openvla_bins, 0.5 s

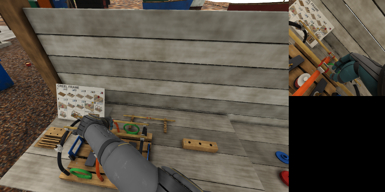R -178 171 587, -1 76 65, 12 -65 75, 10, tips 13 28 105, 20 51 106, 5 51 106. Base. Camera 817, 0 -76 -65

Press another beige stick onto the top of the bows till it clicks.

128 136 135 128 128 128 0 128 134 127 128 122 128 128 121 127 128 128 128
